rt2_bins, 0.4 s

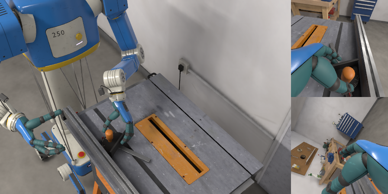R 522 -240 302, 47 87 12, 87 -44 -23, 96, tips 15 -12 123, 21 106 124, 4 106 125. L 482 -31 55, 15 -67 -73, -88 -42 21, 70, tips 15 -4 125, 21 -90 126, 4 -89 126. Camera 1162 -396 1119, -54 41 -74, 60 80 1

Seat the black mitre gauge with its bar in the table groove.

0 128 128 128 128 128 128 0 128 128 128 128 128 128 128 128 128 129 125 122 128 128 128 73 128 127 128 128 129 128 128 130 128
